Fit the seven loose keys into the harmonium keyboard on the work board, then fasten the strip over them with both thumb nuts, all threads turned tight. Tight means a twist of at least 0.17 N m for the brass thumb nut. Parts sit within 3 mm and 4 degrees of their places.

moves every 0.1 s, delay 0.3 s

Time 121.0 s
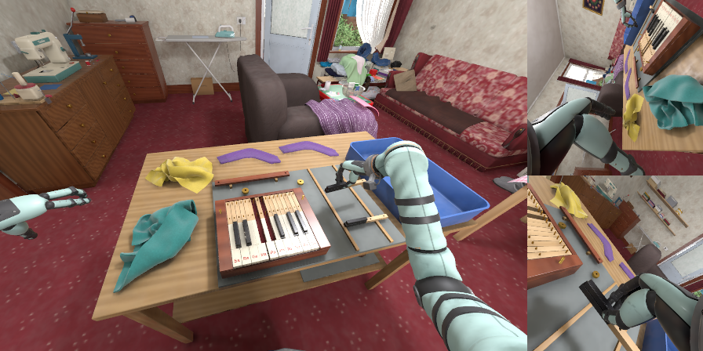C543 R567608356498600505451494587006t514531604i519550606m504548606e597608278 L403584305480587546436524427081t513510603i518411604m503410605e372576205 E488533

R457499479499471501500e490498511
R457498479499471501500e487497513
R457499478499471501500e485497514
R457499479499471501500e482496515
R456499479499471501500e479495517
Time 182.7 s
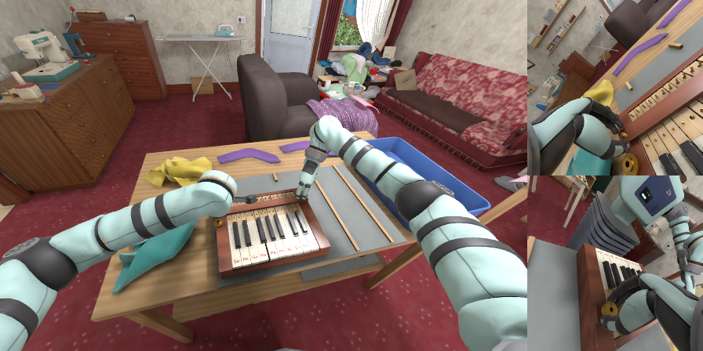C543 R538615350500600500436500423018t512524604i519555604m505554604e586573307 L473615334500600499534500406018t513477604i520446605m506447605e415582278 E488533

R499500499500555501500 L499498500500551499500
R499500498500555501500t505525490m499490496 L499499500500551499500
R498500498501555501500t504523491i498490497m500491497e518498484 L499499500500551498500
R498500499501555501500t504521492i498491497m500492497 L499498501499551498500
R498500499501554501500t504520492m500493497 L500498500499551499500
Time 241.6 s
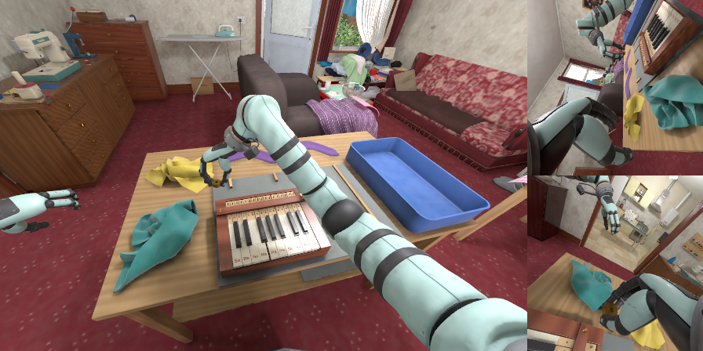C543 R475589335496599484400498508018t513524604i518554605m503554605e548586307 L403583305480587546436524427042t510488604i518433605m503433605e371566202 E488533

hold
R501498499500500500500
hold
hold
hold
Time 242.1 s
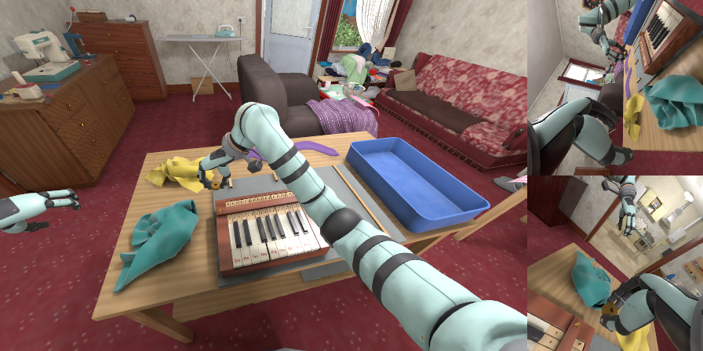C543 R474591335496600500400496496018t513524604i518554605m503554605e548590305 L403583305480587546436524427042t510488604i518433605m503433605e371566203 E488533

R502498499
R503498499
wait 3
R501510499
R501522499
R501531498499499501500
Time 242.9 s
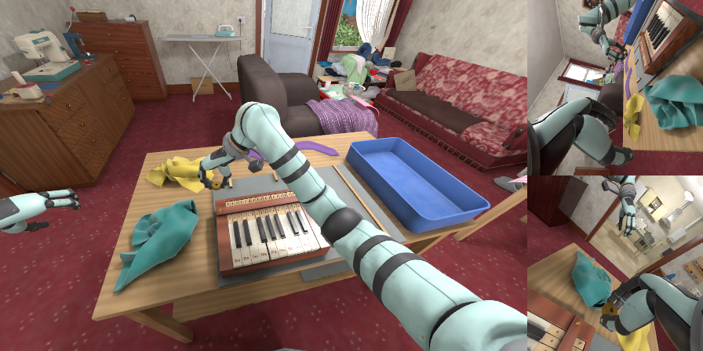C543 R474591335496600500400496497018t513524604i518554605m503554605e548589305 L403583305480587546436524427042t510488604i518433605m503433605e371566202 E488533

R501535498e506517489
R502529499e506512492
R502518499
R501509499
R501503499
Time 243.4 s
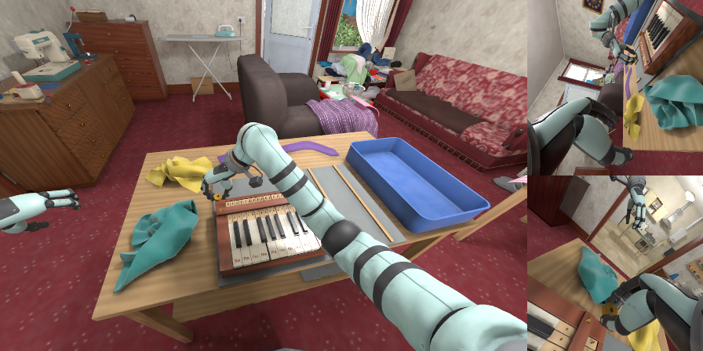C543 R474604335495600499400495496018t513524604i518554605m503554605e550597301 L403583305480587546436524427042t510488604i518433605m503433605e371566203 E488533

hold
R501499499
hold
hold
hold
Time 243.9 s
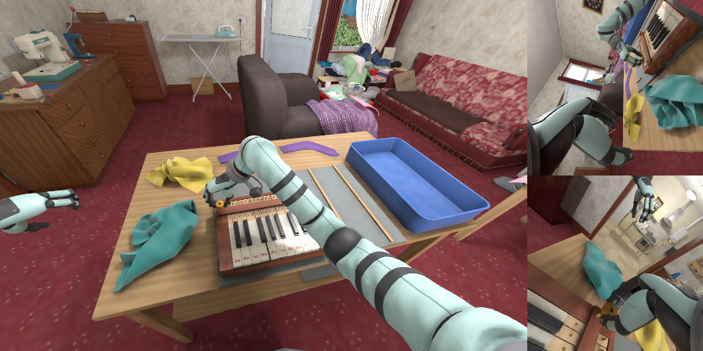C543 R474610335495600499400495496018t513524604i518554605m503554605e551599299 L403584305480587546436524427042t510488604i518433605m503433605e371566203 E488533

R501501498500500499500
R501504498
R500505498
R500505499500501500500
R501505499
R501504499
hold
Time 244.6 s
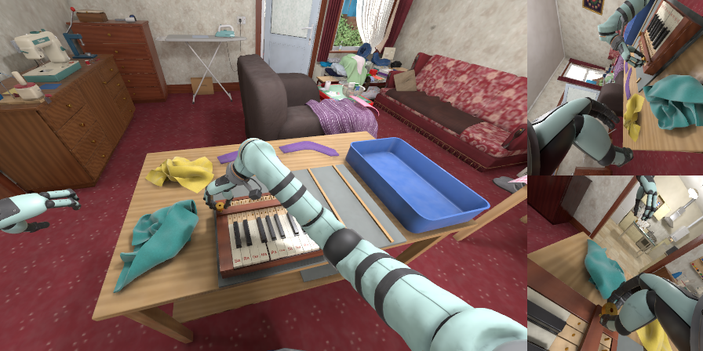C543 R474612335496600499400496496018t513524604i518554605m503554605e551600298 L403584305480587546436524427042t510488604i518433605m503433605e371566203 E488533

hold
hold
Rt498490500i500509500m500510500
Rt497484499i499507499m500508499
R502499499t498485499i499507499m500508499
Rt499494500i500507500m500505500
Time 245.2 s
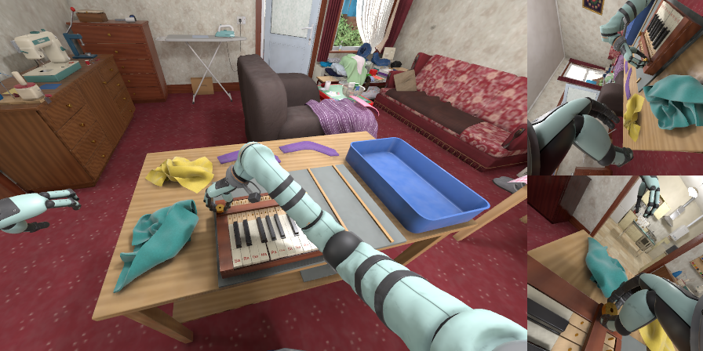C543 R474615335496600499400496497018t513524604i518554605m503555605e551601297 L403584305480587546436524427042t510488604i518433605m503433605e371566203 E488533

Rt500502501i500504501m500502501
Rt500505501i500502501m500500501
Rt501505501i500499501
hold
Rt500502500
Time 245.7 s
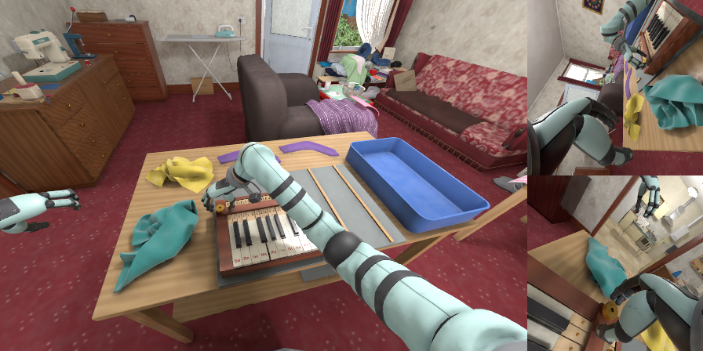C543 R474615335496600499400496497040t511512604i518564605m503565605e551601297 L403584305480587546436524427042t510488604i518433605m503433605e371566203 E488533

hold
hold
R501487499t501502500i502499500m502500500
R504477500500499500500t502507499i502496499m502498500
R520477504500494499500t501502500i502499500m502500500
R538482508500488499500t501499500m501499500
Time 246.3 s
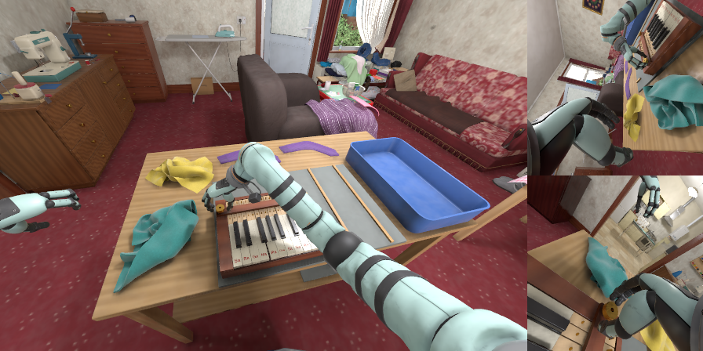C543 R474614335496600499400496497035t511516604i518563606m503563605e551601297 L403584305480587546436524427042t510488604i518433605m503433605e371566203 E488533

R548489511500485500500e526491508
R551496512500485500500e526493505 L502498499
R551498512500485499500e527491505
R551498511500484499500e527488506
R551499511500484499500e526486505
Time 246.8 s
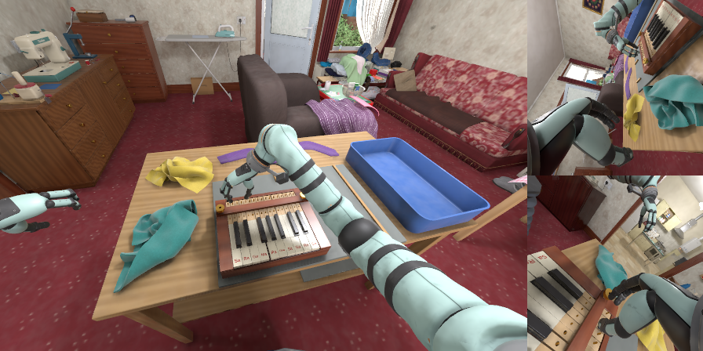C543 R491606339497600499402497479032t513518604i520562606m506562605e559596302 L403584305480587546436524427042t510488604i518433605m503433605e370566203 E488533

R551499512501484499500e525484505
R552499512501484499500e524482505
R551499512500485498500e522481505
R547501510500486498500e521479504
R541504509500488499500e518481503
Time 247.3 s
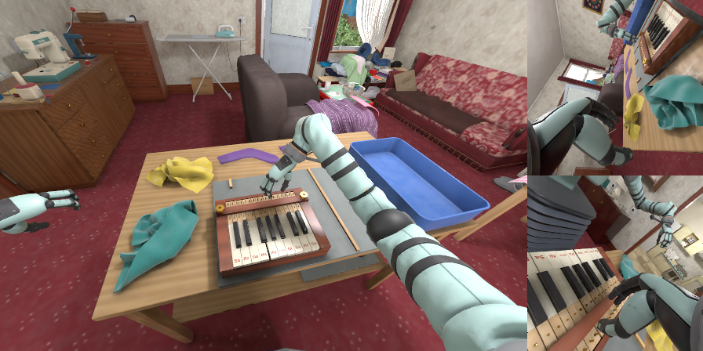C543 R518606346498600500413498451032t513517604i520562606m506562605e575590304 L403584305480587546436524427042t510488604i518433605m503433605e370566202 E488533

R528506506500492500500e511487502
R516508503501495499500e506493501
R507505500
R502502499
R501500499500500500500
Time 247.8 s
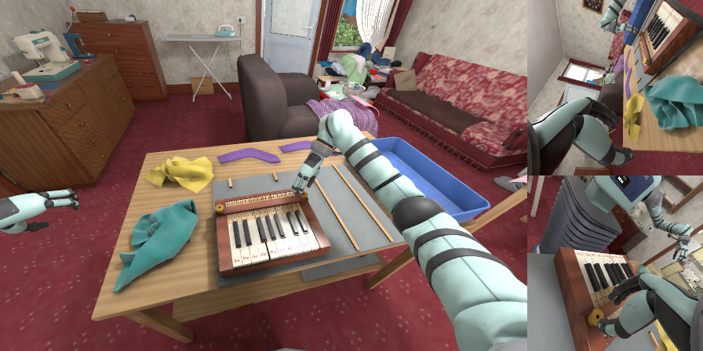C543 R538608350499600500425499434032t513517604i520562606m506562605e585580306 L403583305480587546436524427042t510488604i518433605m503433605e370566202 E488533

hold
hold
R500505499
R500511500
R500511500
R501509499
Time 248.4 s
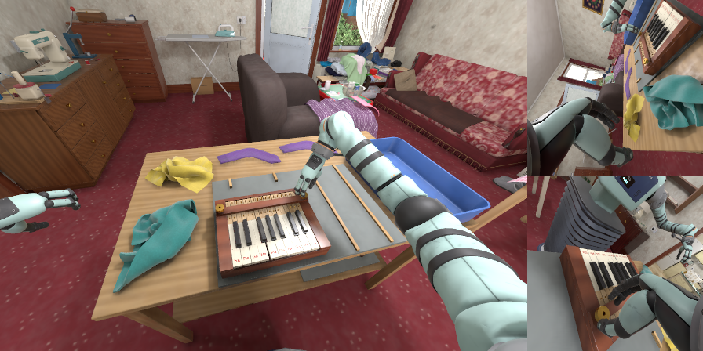C543 R539610351500600500426500433032t513517604i520562606m506562605e586580305 L403583305480587546436524427042t510488604i518433605m503433605e370566202 E488533

R501505498
R501501499
hold
hold
hold
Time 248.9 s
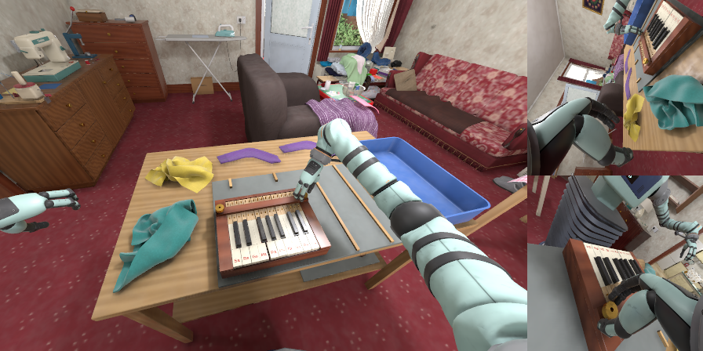C543 R539615351500600500426500433032t513517604i520562606m506562605e585583304 L403583305480587546436524427042t510488604i518433605m503433605e370566202 E488533

hold
R500499499
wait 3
L511500504498503500500t502496500i502504500m502504499
L523502509495507500500
L536507515492510499500i502504500m502504500e498494541
L546511519492512499500t502493500m501503500e502509552
L550513520498514501500t501499500m500501500e508525551
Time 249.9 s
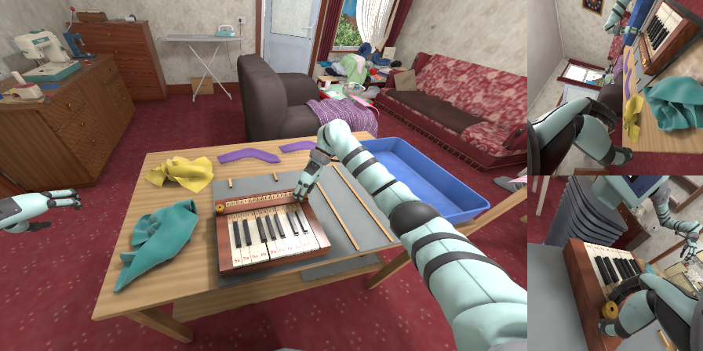C543 R539615351500600500426500433032t513517604i520562606m506562605e585583305 L405584306480587545435523428040t511487604i518434605m504434605e370565204 E488533

L551515519505514502500t501493499i500504500m500503499
R500498498 L551515519507514501500t500502500i500501500m500499500
L549514518507514500500
L540512513513512501500i500498500
L532509510516509500500
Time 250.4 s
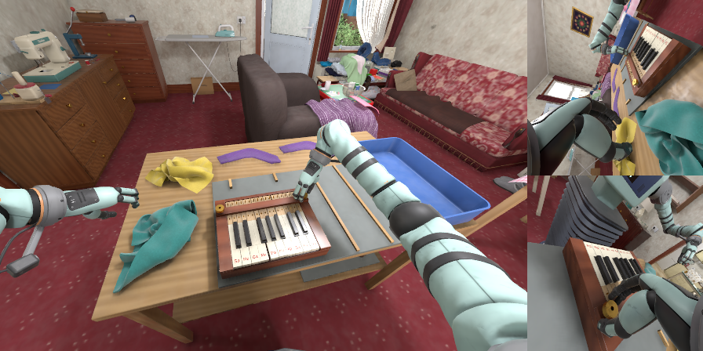C543 R539616351500600500426500433032t513517604i520562606m506562605e585583304 L428591316488590543420517442030t513481604i520438605m505439605e372572228 E488533

L534509513501509499500e520518527
L540510517483511500500e523496553
L541510520474512501500
L538509519472511502500
L534509516474510503500
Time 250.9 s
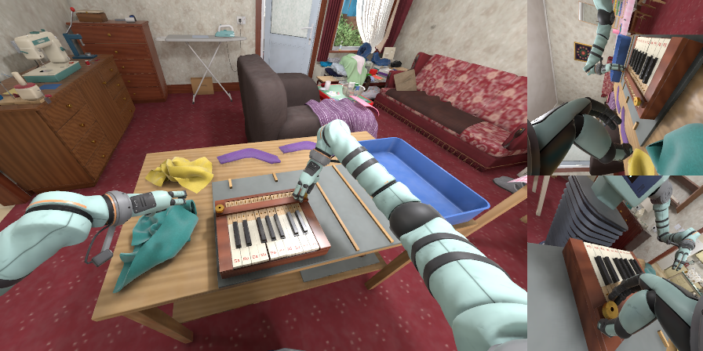C543 R539616351500600500426500433032t513517604i520562606m506562605e585584305 L450598325498583556410523463033t513483604i520438605m506438605e382587242 E488533

L531510513477509503500
L523509509483506502500
L514509505489504501500
L506506502495502501500
L501502500
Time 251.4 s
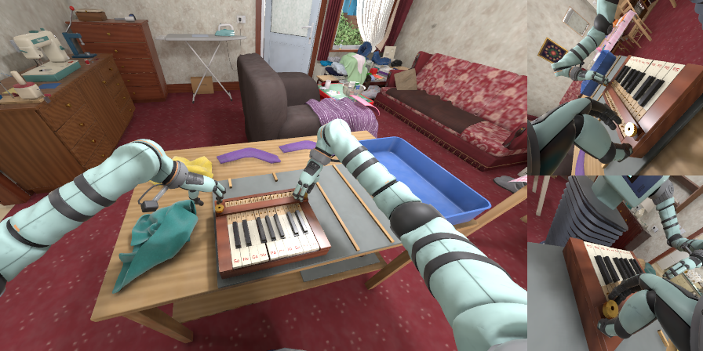C543 R539616350500600500426500433032t513517604i520562606m506562605e585583304 L470605333501599510403504476033t513483604i520438605m506438605e400577271 E488533

hold
hold
hold
hold
hold
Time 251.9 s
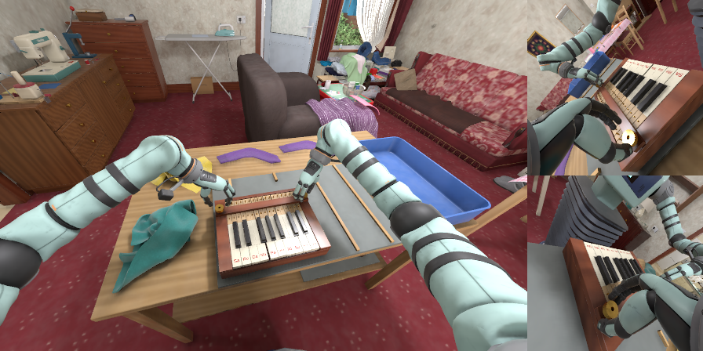C543 R539615350500600500426500433032t513517604i520562606m506562605e585583304 L474609335500600500402500479033t513483604i520438605m506438605e406576276 E488533

L499499499
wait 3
L499504498
L498510498
L499511498
L499509499
L500505499
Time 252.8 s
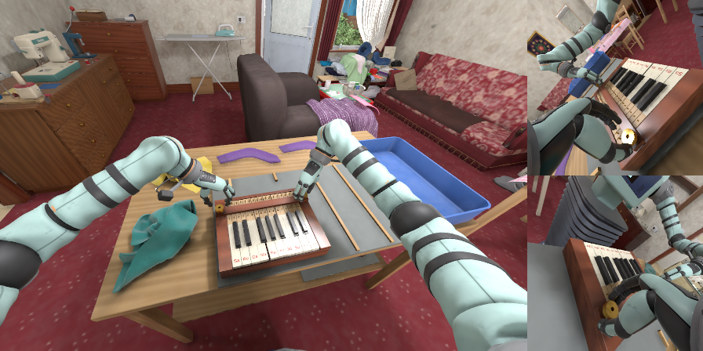C543 R539616351500600500426500433032t513517604i520562606m506562605e585583304 L473610335500600500402500479033t513483604i520438605m506438605e406576276 E488533

hold
hold
hold
Lt500498500i500501500m500501500
L500499498500499500500t500493499i500503500m500503500
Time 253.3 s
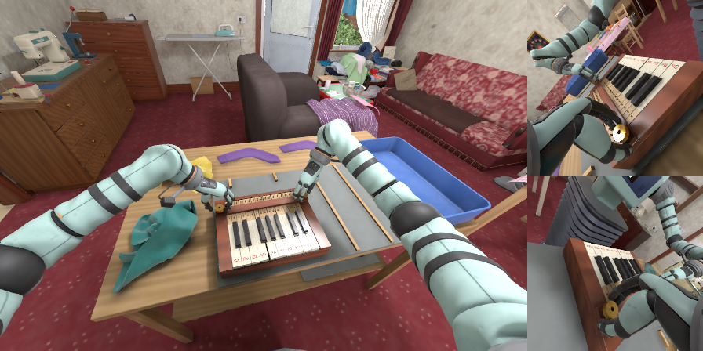C543 R539616350500600500426500433032t513517604i520562606m506562605e585583304 L473614335500600500402500479033t513483604i520438605m506438605e406579275 E488533

L501499498500497500500t500497500i500501500m500501500
L500498498500493500500t500501500
L499498499500485500500
L499499499500476500500
L499499498500465500500e491502492
L499498498500456500500
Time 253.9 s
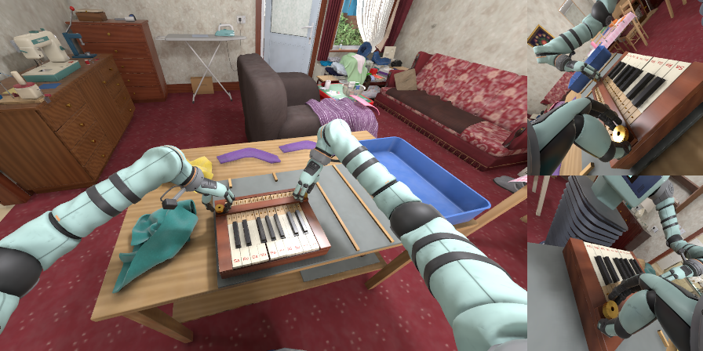C543 R539616350500600500426500433032t513517604i520562606m506562605e585583304 L473614335499600500404499470029t513480604i520439605m506439605e405579274 E488533

L500498498501453500500
L501499498501452500500e508504504
L501498499500452500500
L500498499500452500500
L500498499500452500500
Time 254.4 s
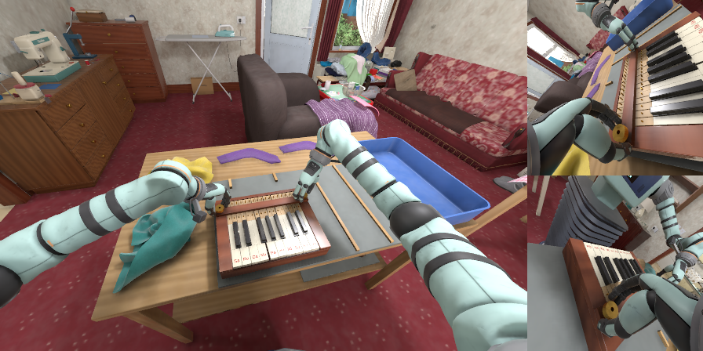C543 R539616351500600500426500433032t513517604i520562606m506562605e585584304 L473615335499600499450499413030t513482604i520439605m506439605e401579272 E488533

L501498498500452501500
L501499498500452502500
L501498498500455502500
L500498499500473501500
L500498499500491501500
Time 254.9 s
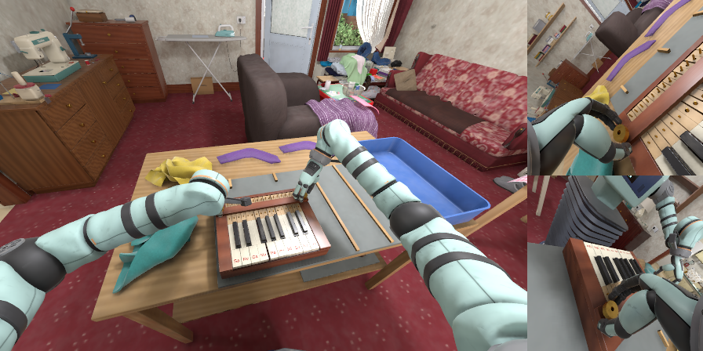C543 R539616351500600500426500433032t513517604i520562606m506562605e585583304 L473615335501600499539499408030t513482604i520439605m506439605e413581278 E488533

hold
hold
hold
hold
L499498498t500496500i500505500m500504500
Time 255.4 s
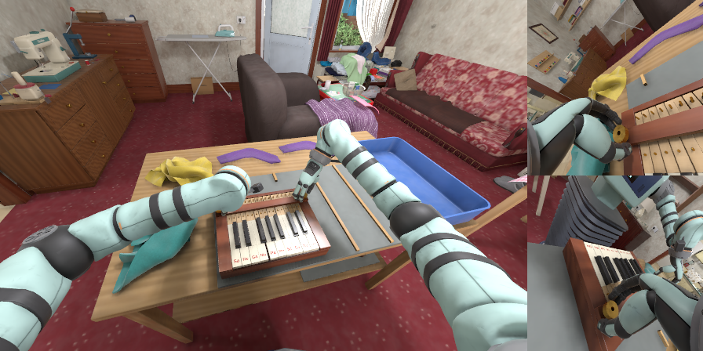C543 R539616351500600500426500433032t513517604i520562606m506562605e585583304 L473615335500600500567500426030t513482604i520439605m506439605e423579283 E488533

L498498498500501500500
L498498498500502500500m500504500
L499498498500504500500t500497500i500504500m500504500
L499498499500508500500t500497500m500504500
L499498499500514500500i500499500
L499499498500530500500t500495499i500503499
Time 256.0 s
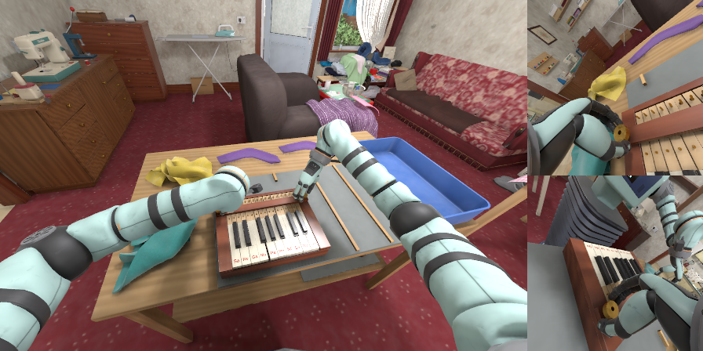C543 R539616351500600500426500433032t513517604i520562606m506562605e585583304 L473615334500600500565500424023t513478604i520443605m506443605e422579283 E488533

L500499498500546499500t501484495i499509497m499506497
L500499499500554499500t502474489i498516495m499512494
L499499499500556499500t503473488i497517494m499513493
L499498499500555499500t503473488i497517494m500513494
L500498499501555499500t503475489
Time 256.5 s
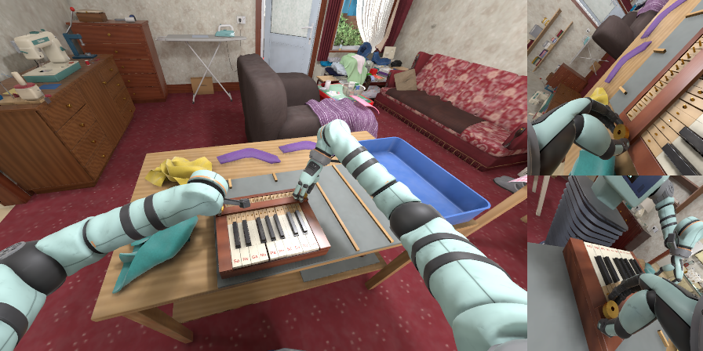C543 R539616351500600500426500433032t513517604i520562606m506562605e585583304 L473615334500600499515499401017t513475604i520444605m505446604e413582278 E488533

L500498499500555499500m500512495
L500498499500555499500t502478491i498515495m500511496
L501499499500555499500t502481492i498513496m500510496
L501498499499555499500t501483494i498512497m501508497
L501498499499555499500t501485495m501507497
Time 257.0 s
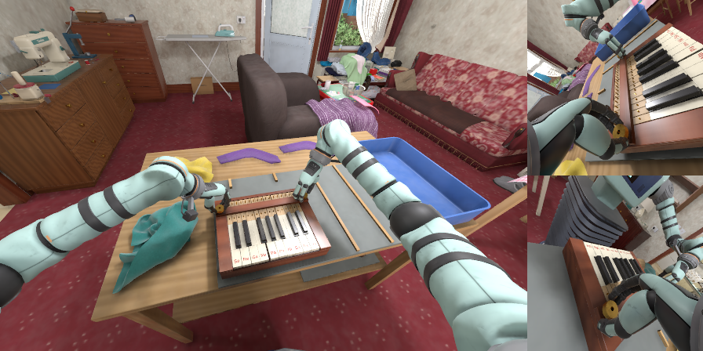C543 R539616351500600500426500433032t513517604i520562606m506562605e585583304 L473615335499600500422499438015t513474603i520445605m504447604e402579271 E488533

L501499498500554500500t501486496i498510497m501507498
L501499498501555500500t501487496i498509497m500506498
L501499498500555500500t502489497i498507498m500504499
L501499497500555501500t502489497
L500499497501551501500t502488497
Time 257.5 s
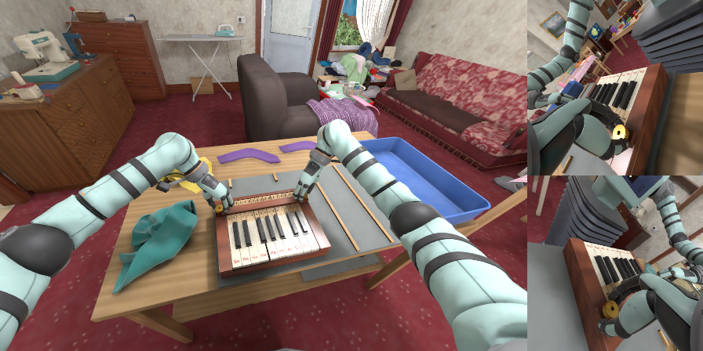C543 R539616350500600500426500433032t513517604i520562606m506562605e585583304 L473615335500600500407500536016t512475604i521446605m505447605e415575281 E488533

L500498498501531501500t501485496i499508498m500504498
L500498498501511502500t501485495i499509497m500505498
L499499497
L499499497500500501500m500504498
Lt499488497i498508498m500503499
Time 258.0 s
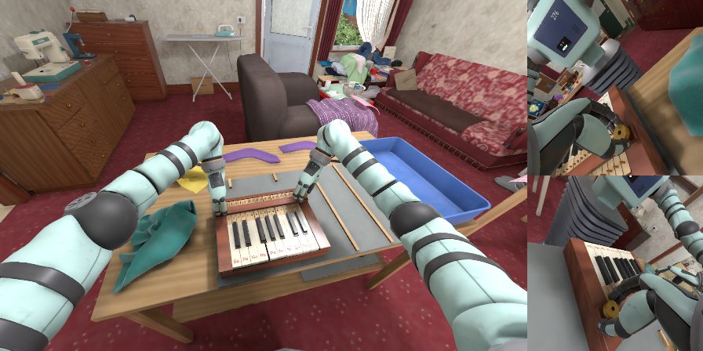C543 R539616350500600500426500433032t513517604i520562606m506562605e584583304 L474615335501600500462501592017t514476604i520445606m505448604e442566290 E488533

Lt499489497i498507498
L499498497t500491497i499506498
Lt500497499i500502499m500501499
L499498497500498500500t501500500i501500500m500499500
L499498497500496500500t500501500i500499500
L499498497500494500500t500501500i500498500m500498500
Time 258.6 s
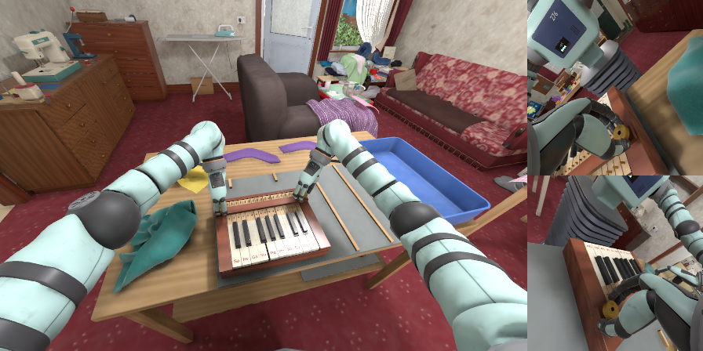C543 R539616351500600500426500433032t513517604i520562606m506562605e585583304 L474615335500600500462500593017t513476604i520445605m505447605e443565290 E488533

L498498497500485500500t500502500i500497500m500497500
L498499497501475500500t500504500i500495500m500494500
L498499498501463500500t500505500i499496500
L498498498500452500500m501496500
L498498499500447499500t499501500
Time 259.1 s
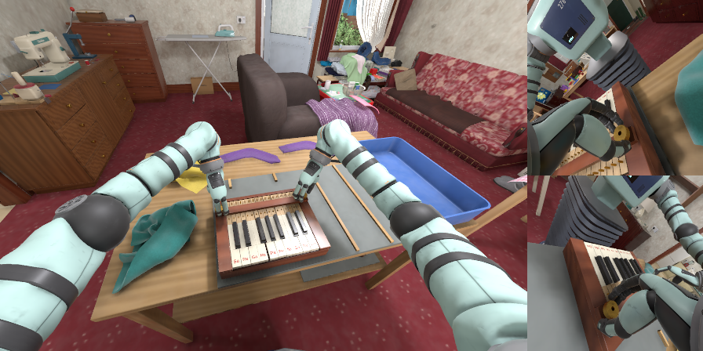C543 R539616350500600500426500433032t513517604i520562606m506562605e584583304 L473615335500600500446500584023t513479604i521442605m505444604e438567289 E488533

L499499499500446499500t499500500
L499499499500446499500m500499501
L499498499501446499500
L499498498501446499500e473505481
L499498498501447499500
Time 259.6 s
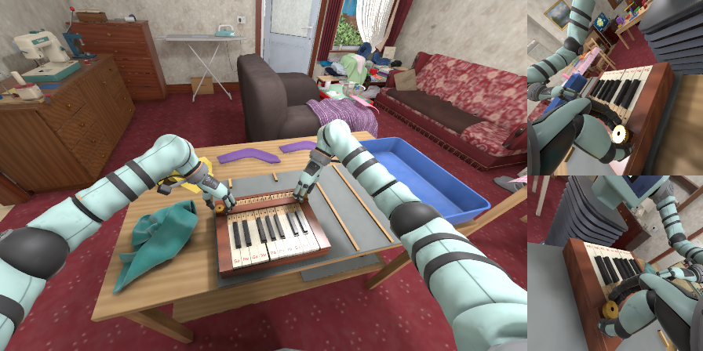C543 R539616351500600500426500433032t513517604i520562606m506562605e585583304 L473615335498600499400498507031t513482604i520439605m506440605e414576280 E488533

L499499498501447499500
L500499498501447499500
L500498499501446500500
L500498499501446500500
L500498499501446500500
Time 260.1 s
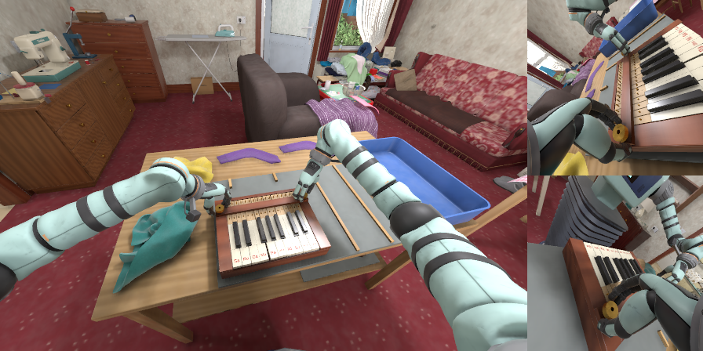C543 R539616351500600500426500433032t513517604i520562606m506562605e585583304 L473615335499600499441499419031t513482604i520439605m505439606e401577272 E488533

L500498498500446501500
L501497498500446502500
L501498499500450502500
L500497500501470502500
L500497499501490502500
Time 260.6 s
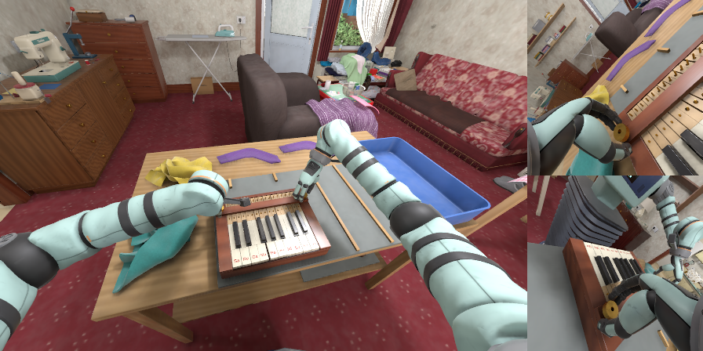C543 R539616351500600500426500433032t513517604i520562606m506562605e585583304 L473615334502600499539498408031t512482604i520439605m505439606e412578279 E488533

L499498498500498501500
hold
Lt500498500i500503500m500503500
Lt500496500i500505500m500506500
L500498499500501500500i500505500
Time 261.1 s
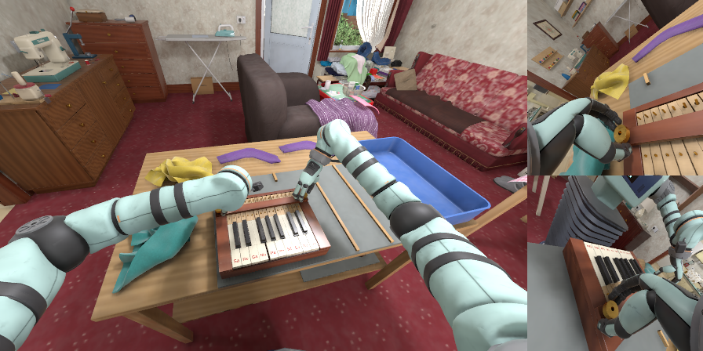C543 R539616351500600500426500433032t513517604i520562606m506562605e585583304 L473615335500600500570500429031t512482604i520439605m505439606e422574284 E488533

L499498499500503500500t500496501i500505500m500505500
L499498498500504500500i500504500
L499498498500507500500t500496500
L499499499500514500500t501490497i499505499m500505498
L499499498499531499500t502480493i498510497m499510496
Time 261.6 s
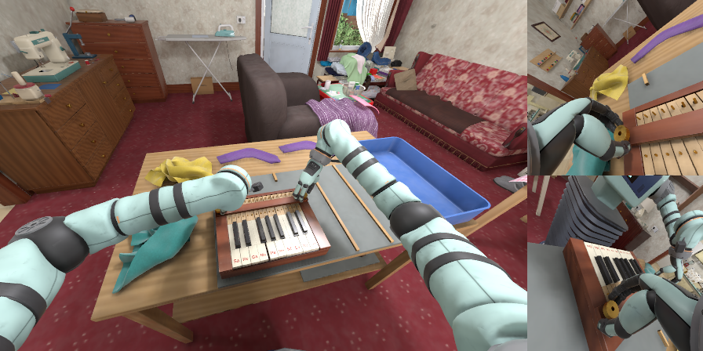C543 R539616351500600500426500433032t513517604i520562606m506562605e584583304 L473615335500600500568500427021t513479605i520445605m505445606e422574284 E488533

L499499498500547499500m499509496
L499499499501554500500t501483494i499512496m500509496
L499499499500555500500t500485495i499511496m500508497
L500499499500555499500t500487496i499510497m500507498
L501499499500555499500t500488497i499509498
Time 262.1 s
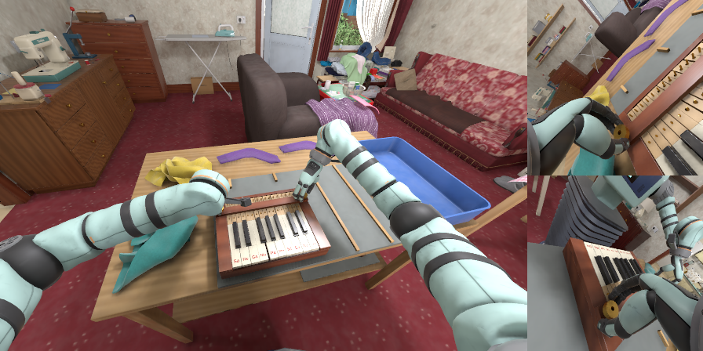C543 R539616351500600500426500433032t513517604i520562606m506562605e585583304 L473615334500600499519499402016t513475604i519445606m504448605e413579279 E488533

L500499498500555499500t501489497m500506498
L500499498500555499500t501490497i499507498
L500499499499555499500t501493498i499506498m500505498
L500499498499555499500t501495499i499505499m500504499
L500499498499555499500t501496499m500503499
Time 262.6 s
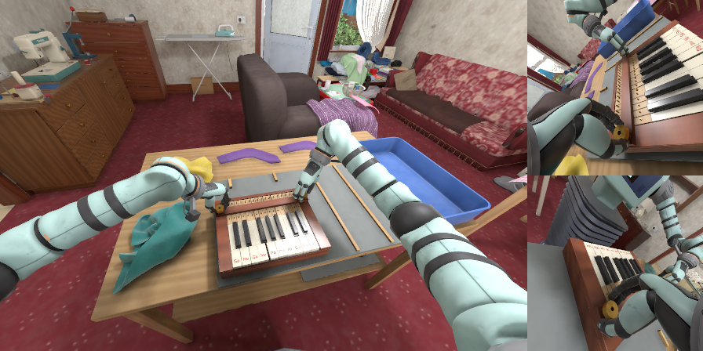C543 R539616351500600500426500433032t513517604i520562606m506562605e585583304 L473615335498600500424499434016t512475604i521445606m505447605e401577272 E488533

L500499498500555499500t501494498i499506498m500504498
L500499498500555500500i499506498
L500499497500555500500t501494499
L500499497500554500500t501490498i499507499m500505499
L499498498501550501500t502484496i499509498m500507498
